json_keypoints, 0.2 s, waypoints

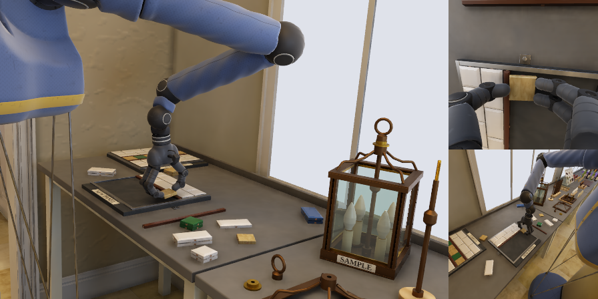R 495 -195 38, 14 -5 -99, -94 32 -14, 42, tips 0 -35 158, 15 30 160, -15 30 160. Base. Camera -726 -1179 553, 83 52 -22, 54 -84 6
{"arm": {"points": [479.0, -189.4, 156.9, 524.4, -204.9, 42.6, 466.4, -185.4, 33.7], "thumb": [0.0, -34.6, 158.5], "index": [15.2, 29.7, 160.0], "middle": [-15.2, 29.7, 159.9]}, "base": [0.0, 0.0, 0.000]}

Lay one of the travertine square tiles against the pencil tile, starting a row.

{"arm": {"points": [479.7, -191.1, 149.7, 517.2, -203.6, 34.0, 473.2, -188.6, 27.6], "thumb": [0.0, -28.7, 155.8], "index": [15.2, 24.8, 158.7], "middle": [-15.2, 24.7, 157.9]}}
